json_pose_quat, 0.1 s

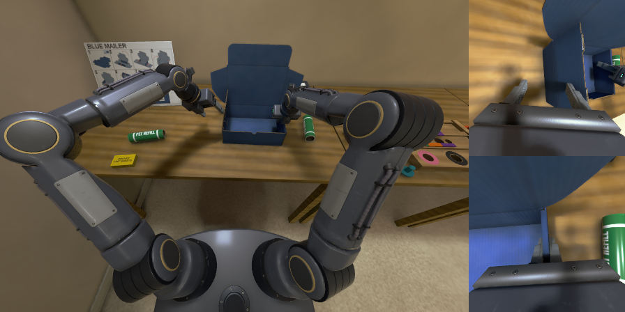R 636 -219 41, 50 -2 -86, -5 -100 -1, 9. L 586 93 127, 37 -40 -84, -20 -92 35, 79. Base. Head 0 53. Camera 47 1 541, 60 0 -80, 0 -100 0
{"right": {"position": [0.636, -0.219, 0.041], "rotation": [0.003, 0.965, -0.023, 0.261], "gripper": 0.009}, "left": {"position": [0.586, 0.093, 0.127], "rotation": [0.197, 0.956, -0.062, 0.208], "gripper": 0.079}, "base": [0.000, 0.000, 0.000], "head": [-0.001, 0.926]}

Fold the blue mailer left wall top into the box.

{"right": {"position": [0.636, -0.218, 0.040], "rotation": [0.003, 0.966, -0.019, 0.258], "gripper": 0.000}, "left": {"position": [0.603, 0.070, 0.126], "rotation": [0.158, 0.963, -0.050, 0.211]}}
